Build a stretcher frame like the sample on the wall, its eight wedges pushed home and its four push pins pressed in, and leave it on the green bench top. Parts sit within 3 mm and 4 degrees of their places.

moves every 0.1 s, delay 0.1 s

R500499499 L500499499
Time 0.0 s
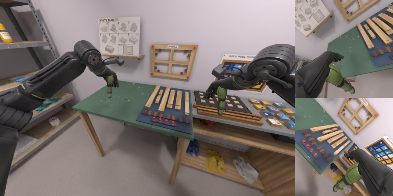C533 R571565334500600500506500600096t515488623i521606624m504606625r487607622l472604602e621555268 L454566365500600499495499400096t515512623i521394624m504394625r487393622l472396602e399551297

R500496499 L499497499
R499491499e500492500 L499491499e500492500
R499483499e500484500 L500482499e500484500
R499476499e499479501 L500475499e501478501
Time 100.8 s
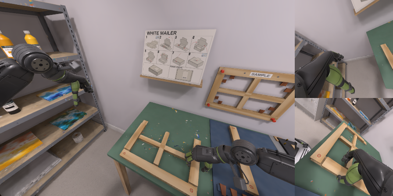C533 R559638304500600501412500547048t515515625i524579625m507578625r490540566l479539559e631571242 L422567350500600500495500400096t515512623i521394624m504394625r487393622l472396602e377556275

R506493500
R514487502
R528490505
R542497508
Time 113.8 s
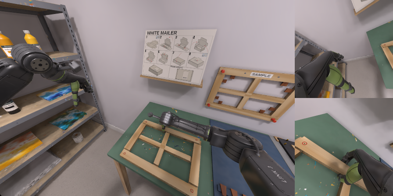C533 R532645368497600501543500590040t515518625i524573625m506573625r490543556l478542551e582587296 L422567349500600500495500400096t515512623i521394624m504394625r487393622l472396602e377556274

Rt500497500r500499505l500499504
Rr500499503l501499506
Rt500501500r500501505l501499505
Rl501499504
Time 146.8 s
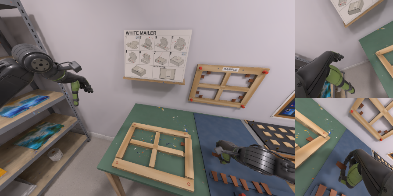C533 R591635315500600503530497595008t517530607i518563608m507545563r490543556l478542551e633566232 L422567350500600500495500400096t515512623i521394624m504394625r487393622l472396602e377556275

R474499515500524500500
R473499515500526500500
R471499516500528500500e472526558
R470499518499529500500e465524559
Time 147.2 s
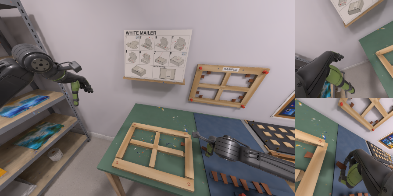C533 R580635323500600503563497578008t517530607i518563608m507545563r490543556l478542551e627577253 L422567350500600500495500400096t515512623i521394624m504394625r487393622l472396602e377556275

R469499519499529500500e458523556
R467499519500530500500e453518553
R465500519500531500500e451497554
R465500519499532500500e450475554
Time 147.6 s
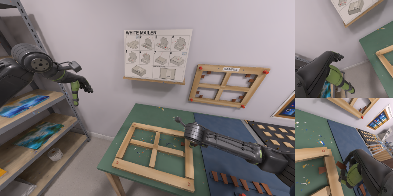C533 R566635331500600503591499542008t517530607i518563608m507545563r490543556l478542551e610587277 L422567350500600500495500400096t515512623i521394624m504394625r487393622l472396602e377556275

R467498520500531499500e451470546
R468498519501530499500e449477537
R470500517500528500500e452485527
R474503515500525501500e456494519
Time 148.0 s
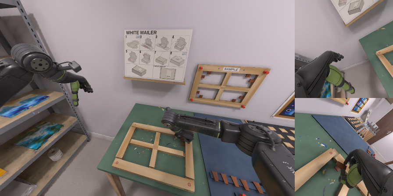C533 R551635340502600502600498497008t517530607i518563608m507545563r490543556l478542551e589576296 L422567349500600500495500400096t515512623i521394624m504394625r487393622l472396602e377556274

R483511510500517501500e467498512
R492518505500509500500e479500506
R499518501e489500503
R500515499e494502501
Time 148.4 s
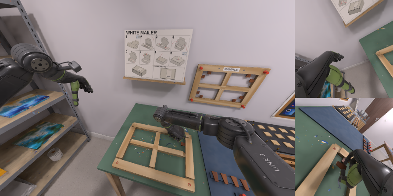C533 R545641344503600501597498475008t517530607i518563608m507545563r490543556l478542551e575575302 L422567349500600500495500400096t515512623i521394624m504394625r487393622l472396602e377556274

R501509499501500501500
hold
hold
hold
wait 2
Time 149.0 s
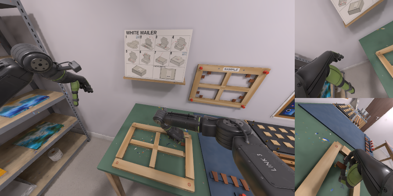C533 R545644344502600502597499475008t517530607i518563608m507545563r490543556l478542551e573576302 L422567349500600500495500400096t515512623i521394624m504394625r487393622l472396602e377556274

hold
hold
hold
R502499499
R503499499
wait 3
R501500499500499500500
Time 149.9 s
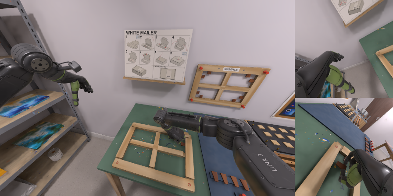C533 R545644344502600502597499475008t517530607i518563608m507545563r490543556l478542551e574576302 L422567349500600500495500400096t515512623i521394624m504394625r487393622l472396602e377556274

R501501499500498500500
R502502499500498500500
R502502500500498500500
R502502500500498500500t500508495i501493497
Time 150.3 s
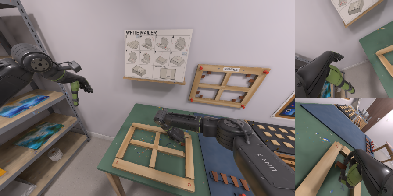C533 R545645344502600502597498478008t517530607i518563608m507545563r490543556l478542551e574576302 L422567349500600500495500400096t515512623i521394624m504394625r487393622l472396602e377556274

R501502500500498500500
R501502500500498501500
R502502500500498501500
R502502501500498500500
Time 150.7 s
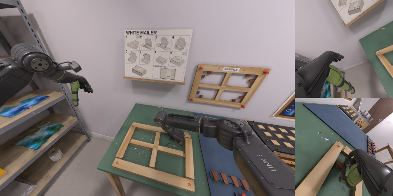C533 R546646345502600502598499481008t517531606i517564609m507545563r490543556l478542551e574576302 L422567349500600500495500400096t515512623i521394624m504394625r487393622l472396602e377556274

R502503502
R502502502
R502500502
R501499502
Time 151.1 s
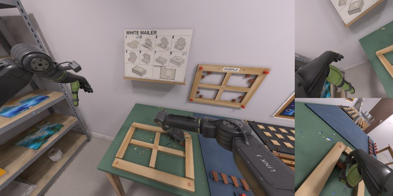C533 R546647346502600502598498482008t517531606i517564609m507545563r490543556l478542551e574577302 L422567349500600500495500400096t515512623i521394624m504394625r487393622l472396602e377556274

R501500501t500507497i502491496
R501500501
R501500501
hold
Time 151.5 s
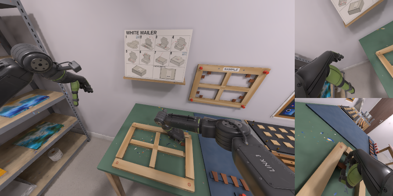C533 R547648347502600502598498482008t517531606i518564609m507545563r490543556l478542551e573577302 L422567349500600500495500400096t515512623i521394624m504394625r487393622l472396602e377556274

R501500501
R502499501
R502499501
hold
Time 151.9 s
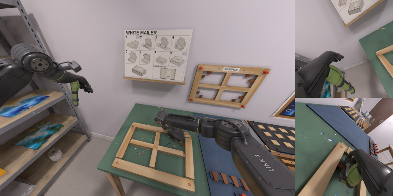C533 R547648348502600502598498482008t517531606i518563609m507545563r490543556l478542551e573577302 L422567349500600500495500400096t515512623i521394624m504394625r487393622l472396602e377556274

hold
hold
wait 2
R500499501500502500500t501506497i501492496
R500499503500504501500t501505497i501493496
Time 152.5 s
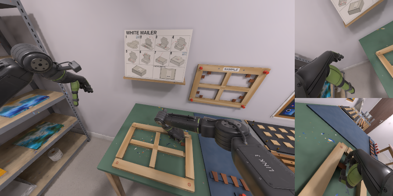C533 R547648348502600502598498482008t517531606i518563609m507545563r490543556l478542551e573577302 L422567349500600500495500400096t515512623i521394624m504394625r487393622l472396602e377556274

R500499502i501493497
Rt501504498i501494497
hold
Rt500504498
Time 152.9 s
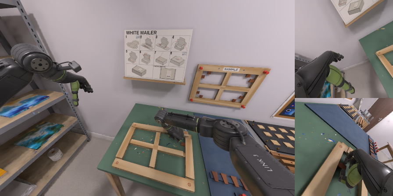C533 R547648349501600502598499479008t517531606i518563609m507545563r490543556l478542551e572577303 L422567349500600500495500400096t515512623i521394624m504394625r487393622l472396602e377556274

hold
hold
R500499498
R500498496500499499500
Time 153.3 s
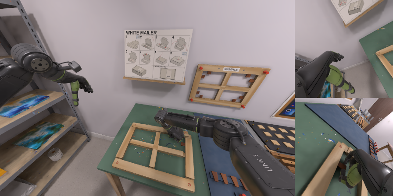C533 R547648349501600502598499479008t517531606i518563609m507545563r490543556l478542551e572577303 L422567349500600500495500400096t515512623i521394624m504394625r487393622l472396602e377556274

R500498495501498499500
R501498495501498500500
R500497496500498500500
R500496497
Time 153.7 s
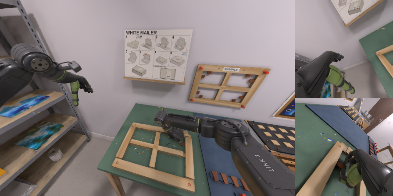C533 R546647347502600502598499481008t517531606i518563609m507545563r490543556l478542551e573577302 L422567349500600500495500400096t515512623i521394624m504394625r487393622l472396602e377556274

R500496497
hold
R501499499
hold
hold
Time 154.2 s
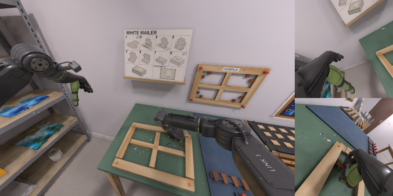C533 R546647347502600502598498482008t517531606i518563609m507545563r490543556l478542551e573577302 L422567349500600500495500400096t515512623i521394624m504394625r487393622l472396602e377556274

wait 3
R501500500
R501500500499499499500
hold
R500499500499500499500
R501500500
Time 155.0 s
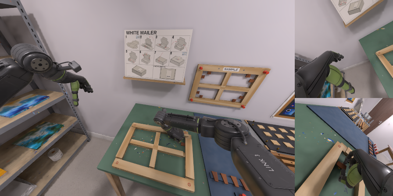C533 R546647347503600501598497483008t517531606i518563609m507545563r490543556l478542551e572577302 L422567349500600500495500400096t515512623i521394624m504394625r487393622l472396602e377556274

hold
R501500500499500499500
hold
hold
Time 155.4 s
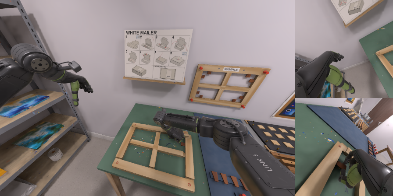C533 R546647348504600500598496482008t517531606i518563609m507545563r490543556l478542551e571577303 L422567349500600500495500400096t515512623i521394624m504394625r487393622l472396602e377556274

R501499500
R502500501
hold
R501500500
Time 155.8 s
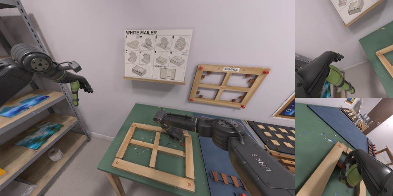C533 R546647348505600500598495482008t517531606i518563609m507545563r490543556l478542551e570577303 L422567349500600500495500400096t515512623i521394624m504394625r487393622l472396602e377556274

R500499501
R501499501
hold
R501500500
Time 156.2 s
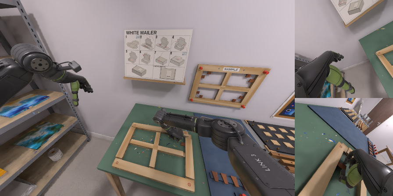C533 R546648349505600499598495482008t517531606i518563609m507545563r490543556l478542551e570577303 L422567349500600500495500400096t515512623i521394624m504394625r487393622l472396602e377556274

R501500500
R501500500
R501499501
R501499501
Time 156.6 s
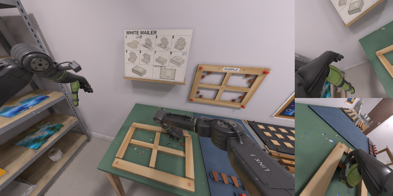C533 R547648349505600499598495482008t517531606i518563609m507545563r490543556l478542551e570578303 L422567349500600500495500400096t515512623i521394624m504394625r487393622l472396602e377556274

hold
hold
hold
Rt500503499
hold
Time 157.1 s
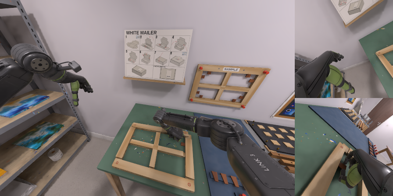C533 R547648350505600500598495482008t517531606i518563609m507545563r490543556l478542551e569578303 L422567349500600500495500400096t515512623i521394624m504394625r487393622l472396602e377556274

hold
R502499501499499500500
R502499503
R502499503
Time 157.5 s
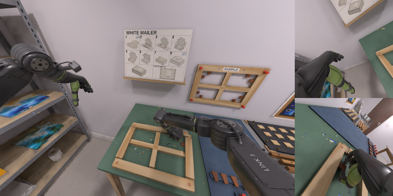C533 R547648350505600499598495483008t517530607i518563608m507545563r490543556l478542551e569578303 L422567349500600500495500400096t515512623i521394624m504394625r487393622l472396602e377556274

R502499503
R502499503
R502499503
R501499502
